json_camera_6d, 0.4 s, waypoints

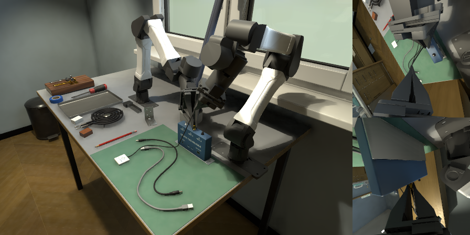R 60 28 777, 13 76 -64, 99 -8 11, 9. L 60 -32 693, -51 73 45, 85 50 14, 0. Camera 513, -1 -87 -49
{"right": {"position": [0.060, 0.028, 0.777], "rotation": [-0.033, 0.650, 0.759, 0.991, -0.076, 0.109], "gripper": 0.009}, "left": {"position": [0.060, -0.032, 0.693], "rotation": [0.123, -0.457, 0.881, 0.853, 0.503, 0.142], "gripper": 0.000}}

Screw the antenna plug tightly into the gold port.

{"right": {"position": [0.060, 0.028, 0.777], "rotation": [0.012, 0.649, 0.760, 1.000, -0.013, -0.005], "gripper": 0.006}, "left": {"position": [0.060, -0.032, 0.693], "rotation": [0.123, -0.457, 0.881, 0.853, 0.503, 0.142], "gripper": 0.000}}
